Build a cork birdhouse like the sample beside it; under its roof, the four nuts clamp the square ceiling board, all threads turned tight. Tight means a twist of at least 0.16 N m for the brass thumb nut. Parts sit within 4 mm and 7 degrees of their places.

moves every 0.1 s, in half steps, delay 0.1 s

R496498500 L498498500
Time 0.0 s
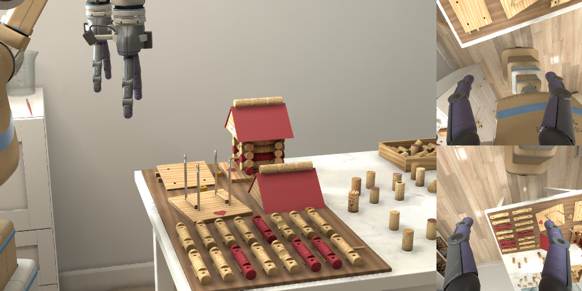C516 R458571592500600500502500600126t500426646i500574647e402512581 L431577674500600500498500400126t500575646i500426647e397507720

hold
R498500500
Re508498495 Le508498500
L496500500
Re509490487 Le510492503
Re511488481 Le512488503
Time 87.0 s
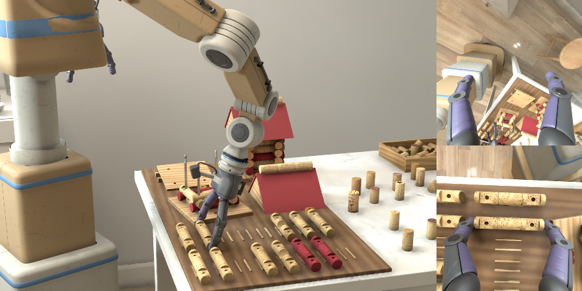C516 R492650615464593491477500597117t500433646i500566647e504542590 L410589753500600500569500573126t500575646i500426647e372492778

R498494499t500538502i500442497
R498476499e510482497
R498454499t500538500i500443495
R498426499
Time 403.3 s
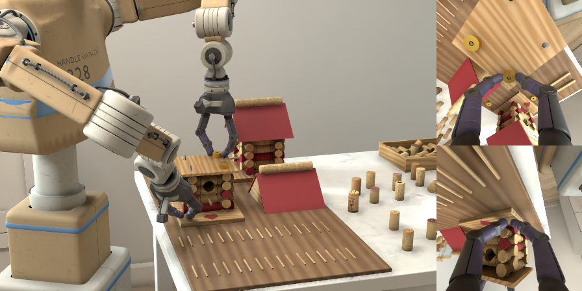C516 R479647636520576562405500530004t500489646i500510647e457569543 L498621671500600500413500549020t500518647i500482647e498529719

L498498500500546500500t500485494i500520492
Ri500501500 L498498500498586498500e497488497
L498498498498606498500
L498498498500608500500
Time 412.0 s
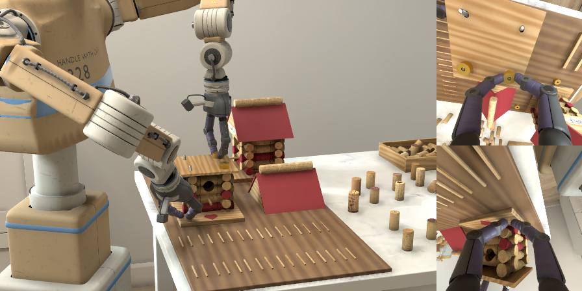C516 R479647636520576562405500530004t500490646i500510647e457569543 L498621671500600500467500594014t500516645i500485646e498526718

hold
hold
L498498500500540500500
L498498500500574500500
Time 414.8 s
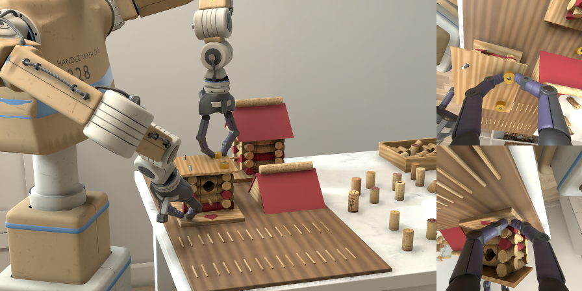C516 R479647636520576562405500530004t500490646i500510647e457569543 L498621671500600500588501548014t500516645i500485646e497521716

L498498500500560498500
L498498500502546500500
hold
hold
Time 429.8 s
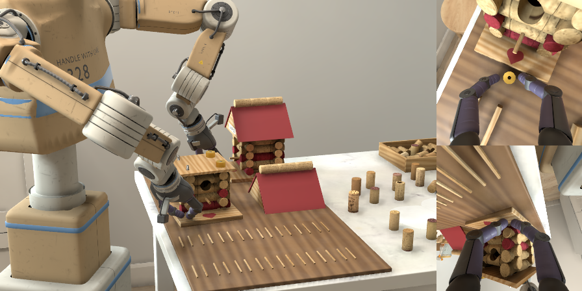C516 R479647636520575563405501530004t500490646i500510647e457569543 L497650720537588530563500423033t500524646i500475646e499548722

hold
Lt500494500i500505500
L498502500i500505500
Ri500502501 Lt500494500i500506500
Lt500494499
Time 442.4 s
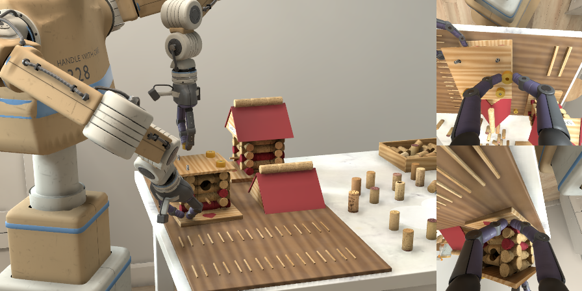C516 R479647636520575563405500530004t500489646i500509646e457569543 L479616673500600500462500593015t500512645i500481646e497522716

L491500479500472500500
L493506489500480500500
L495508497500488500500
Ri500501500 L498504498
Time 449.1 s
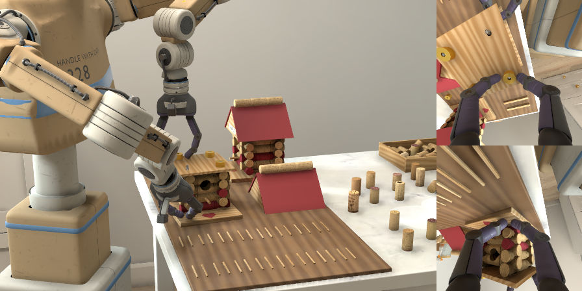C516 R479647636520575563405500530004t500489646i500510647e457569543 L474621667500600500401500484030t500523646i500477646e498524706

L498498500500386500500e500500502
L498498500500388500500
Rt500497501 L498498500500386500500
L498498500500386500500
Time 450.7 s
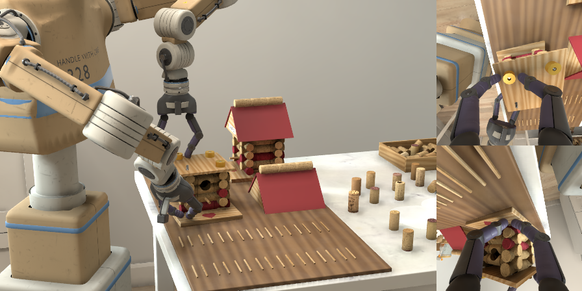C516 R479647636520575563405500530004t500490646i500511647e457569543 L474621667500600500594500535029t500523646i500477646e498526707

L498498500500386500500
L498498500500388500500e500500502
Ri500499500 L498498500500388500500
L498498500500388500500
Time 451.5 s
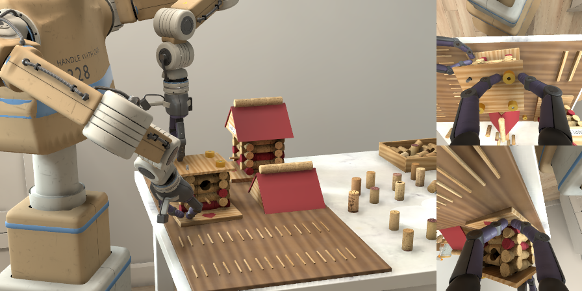C516 R479647636520575563405500530004t500490646i500510647e457569543 L474621667500600500457500590029t500523646i500477646e499527707

hold
Ri500499499
L498498500500500500500
Lt500496500i500504500
L498496500
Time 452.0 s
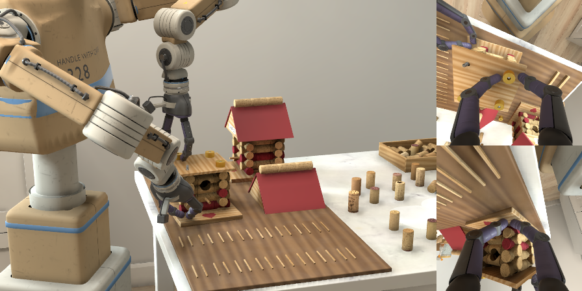C516 R479647636520575563405500530002t500490646i500509646e457569543 L474621667500600500440500580028t500523646i500478646e499527707

Ri500501501 L500496500t500496500i500504500
L500496500t500496500i500504500
L498496500500502500500t500496500i500504500
Lt500501500i500501500
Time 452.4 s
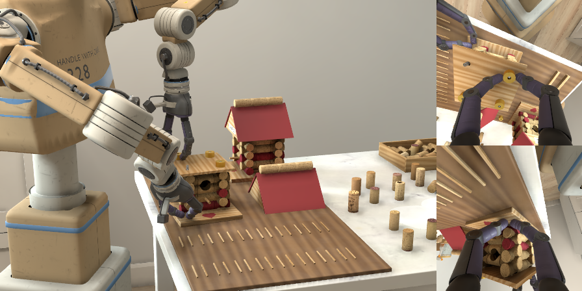C516 R479647636520575563405501530003t500490646i500509646e457569543 L474620667500600500440500580020t500519646i500482647e499527707

L498498500500510500500t500496499i500507498
L498498500500548500500t500491496i500514494
Ri500502501 L498498500500588500500t500487495i500519492
L498498500500608500500e498494498
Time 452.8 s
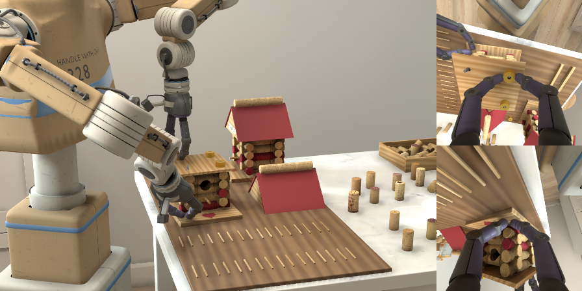C516 R479647636520575563405500530003t500490646i500509646e457569543 L475620667500600500470500595017t500517645i500483646e499527708

L498498500500612498500t500489496i500519493
L496498501500612500500t500489496
Rt500497502 L498498500500616500500
L498498500500612500500
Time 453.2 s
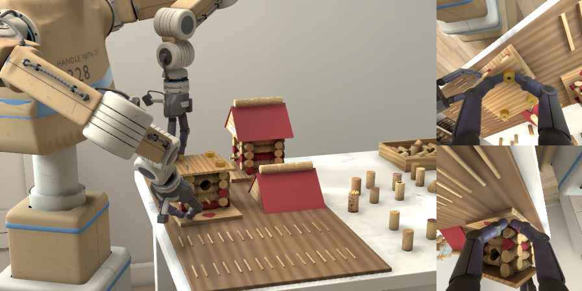C516 R479647636520575563405500530003t500490646i500509646e457569543 L475620667500600500550500587016t500516645i500484646e498527707

Ri500503501 L498498500500614500500e497492497
L498498500500612500500
Rt500496502 L498498502500612500500
L498498502500612500500
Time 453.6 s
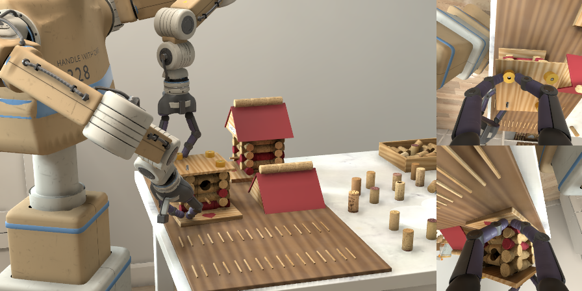C516 R479647636520575563405501530003t500490646i500510647e457569543 L474620667499600500598501521016t500516645i500484646e498526707

L498498502500612498500
L498498502500614498500
L498498502500614500500e498494498
L500498502500614500500
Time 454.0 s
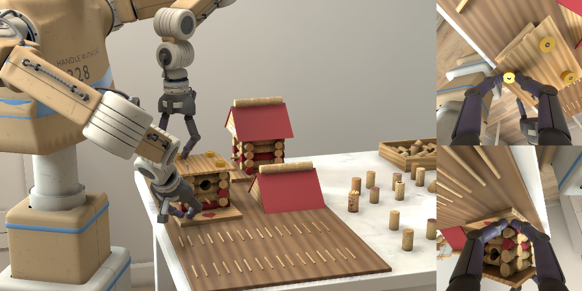C516 R479647636520575563405501530004t500490646i500510647e457569543 L474620667499600500581500442016t500517645i500484646e498525707

L500498502500612500500
L500498502500614498500
L500498500500614498500e500494498
Rt500496501 L500498500500612500500
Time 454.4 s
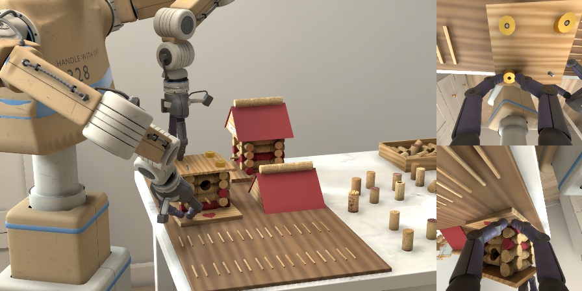C516 R479647636520575563405501530004t500490646i500510647e457569543 L474620667500600500511500401016t500517645i500484646e498524706

Ri500501500 L500498500500612500500
L500498500500614500500
L500498500498614500500e498494502
L500498500498614500500
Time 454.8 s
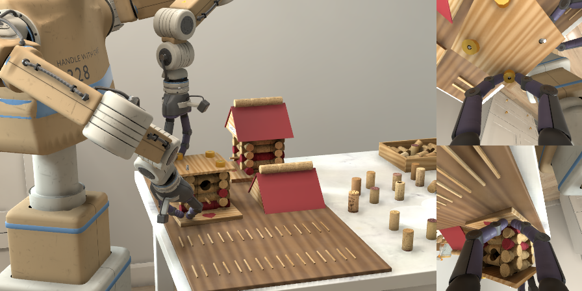C516 R479647636520575563405500530004t500489646i500510646e457569543 L474621667499600501435500424016t500517645i500484646e498524706

Ri500501501 L500498500500614498500
L498498498500612498500
L498498498500614500500
L498498498500612502500e500498502
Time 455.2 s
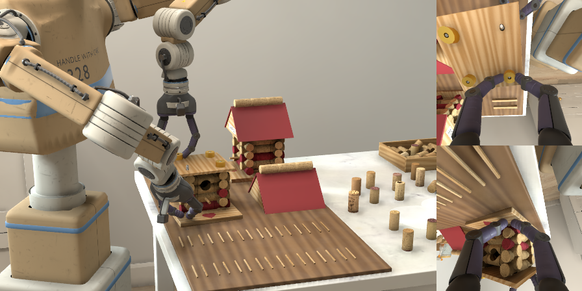C516 R479647636520575563405500530004t500489646i500510646e457569543 L474621667500600500400500498016t500517645i500484646e498523706

Rt500497502 L498498498500604500500
L498498500500566500500
L498498500500526500500
Lt500490497i500515494
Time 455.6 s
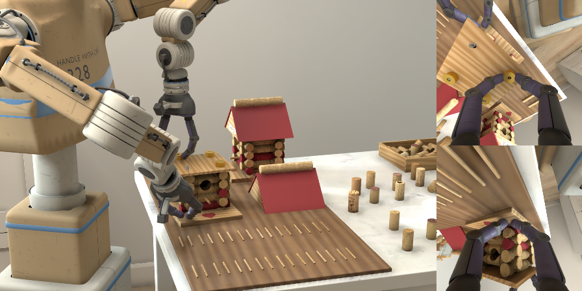C516 R479647636520575563405500530004t500490646i500510647e457569543 L475621667500600500412500547016t500517645i500484646e498523706

Lt500494498i500509496
Lt500497499i500505498
Lt500499499i500502499
Lt500501500i500499500
L498498498500496500500t500503500i500498500
L498498498500486500500t500504500i500496500
L498498500500450500500i500497500
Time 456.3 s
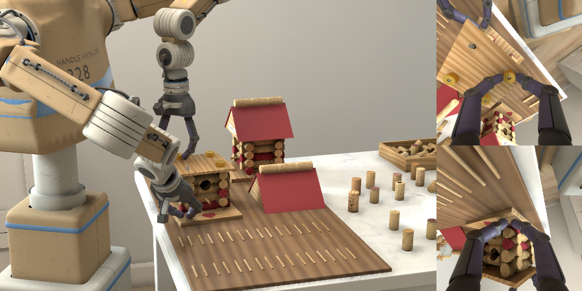C516 R479647636520575563405500530004t500490646i500510647e457569543 L474620667500600500410500545021t500520646i500482646e498523706

L498498500500410500500i500497500e500500502
L498498500500390500500i500498500
Ri500500501 L498498500500388500500i500498500
L498498500500386500500t500501500
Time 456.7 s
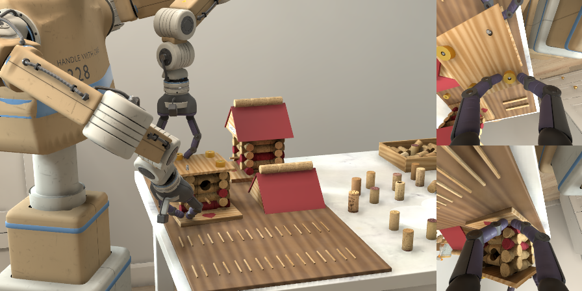C516 R479647636520575563405500530004t500490646i500510647e457569543 L474621667500600500402500482027t500522646i500479646e498524706

L498498500500388500500e498500498
L498498500500388498500
Ri500501500 L498498500500388498500
L498498500500390500500
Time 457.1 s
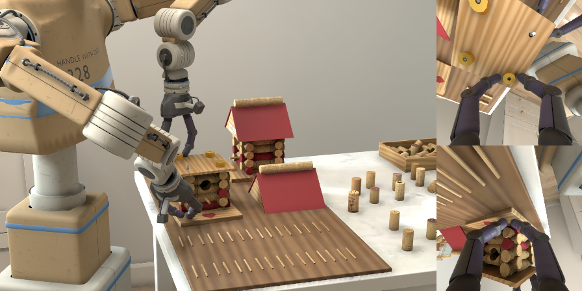C516 R479647636520575563405500530004t500489646i500510647e457569543 L474621667500600500448500415029t500523646i500478646e498524706

L498498500500388500500
L498498500500386500500e500500502
L498498500500388500500
L498498500500386500500
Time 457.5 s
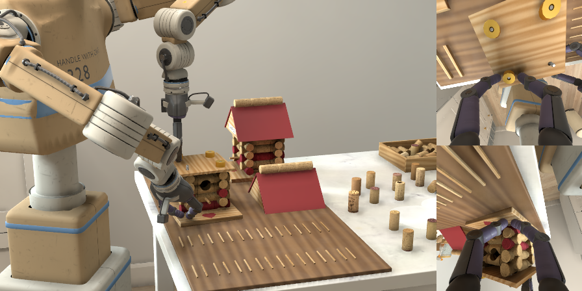C516 R479647636520575563405500530004t500490646i500510647e457569543 L474621667500600500527500404029t500523646i500478646e498525706

L498498500500388500500
L498498500500386500500e500502500
L498498500500386500500
L498498500500386500500
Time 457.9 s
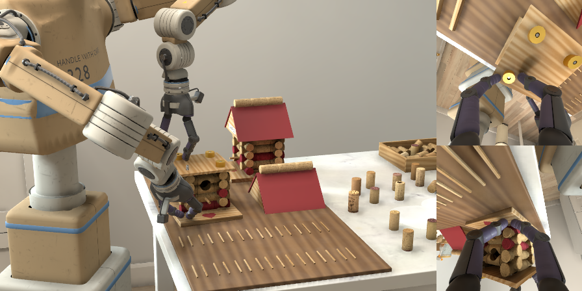C516 R479647636520575563405500530004t500490646i500510647e457569543 L475621667500600500590500455029t500523646i500478646e498525707

L496498501500388500500
L498498500500386500500e500498502
L498498500500388500500
L498498500500388500500
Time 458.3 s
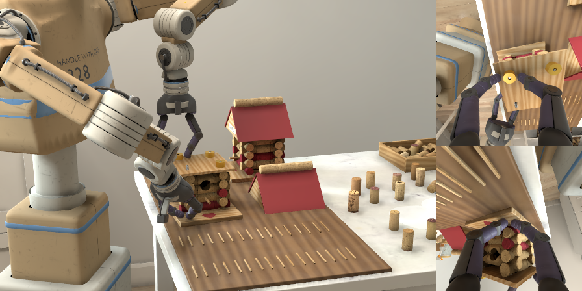C516 R479647636520575563405500530004t500490646i500510647e457569543 L474621667500600500593500536029t500523646i500478646e498526707

L498498500500386500500
L498498500500388500500
Rt500497501 L498498500500388500500e500502500
L498498500500386500500
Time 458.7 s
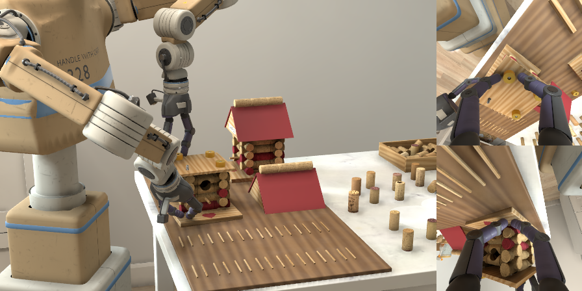C516 R479647636520575563405500530004t500490646i500510647e457569543 L474621667500600500537500593029t500523646i500478646e498527707

L498498500500386500500
L498498500500388500500
Rt500497501 L498498500500394500500e500500502
L498498500500434500500
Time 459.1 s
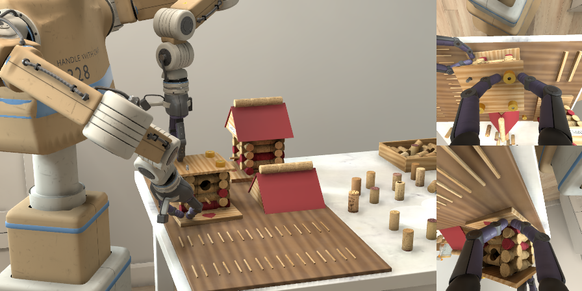C516 R479647636520575563405500530004t500489646i500510647e457569543 L474621667500600500456500590029t500523646i500478646e499527707

L498498500500474500500
hold
hold
Lt500496500i500505500
L498496502
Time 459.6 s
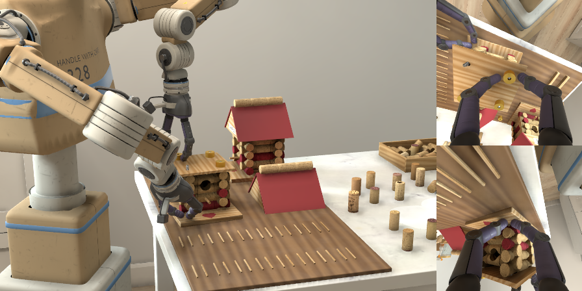C516 R479647636520575563405500530004t500489646i500510646e457569543 L474621667500600500439500579029t500523646i500478646e499527707

Lt500496500
L498498500500502500500t500496500i500505500
L498498500t500496500i500501500
L498498500500508500500t500499500i500503499
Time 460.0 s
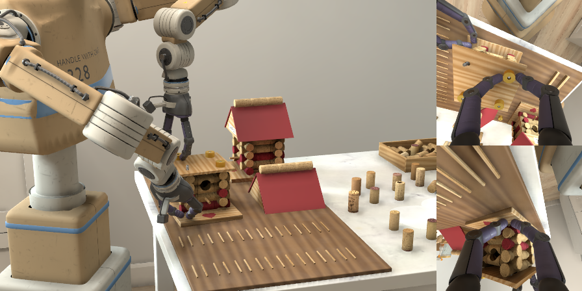C516 R479647636520575563405500530004t500489646i500510646e457569543 L474621667500600500440500580020t500519646i500482647e499527707

Rt500498502 L498498500500546500500t500495498i500510496
L498498500500588500500t500490496i500518493
L498498500500608500500t500488495i500520492
L498498500500612500500t500488495e500494502
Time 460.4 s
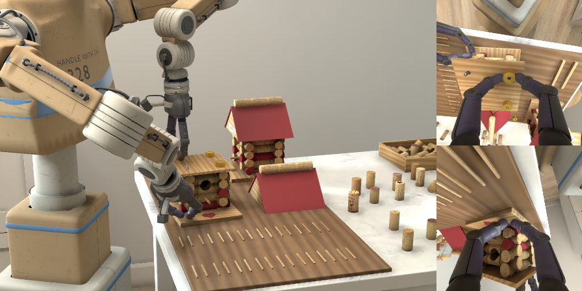C516 R479647636520575563405500530004t500490646i500511647e457569543 L475621667500600500479500598018t500517646i500483646e499527707

L496498501500612500500t500488495
L496498501500612500500
L498498500500616500500i500519492
Ri500499500 L498498500500614500500e500494502
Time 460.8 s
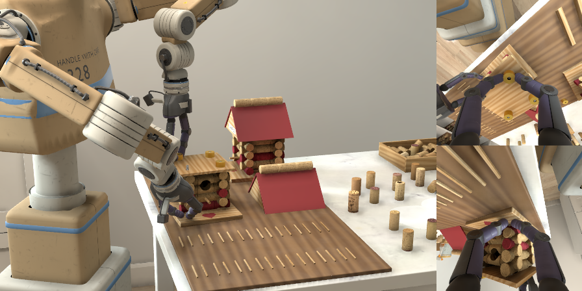C516 R479647636520575563405500530004t500490646i500511647e457569543 L474621667500600500558500582017t500517645i500484646e499527707

Rt500496501 L498498500500614500500
L498496502500612500500
L498498502500614500500
L498498502500612500500e498492498
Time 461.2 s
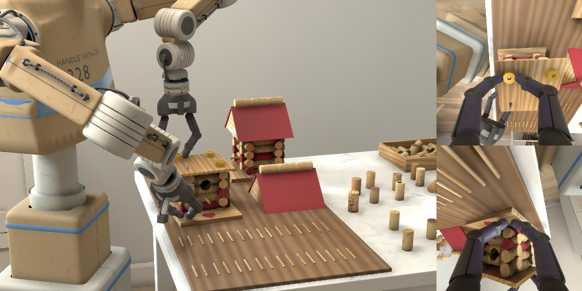C516 R479647636520575563405500530004t500489646i500510647e457569543 L474621667499600500599501512017t500517645i500484646e498526707

L498498500500614500500
L498498500500614500500
L498498500500614500500
L498498502498612500500
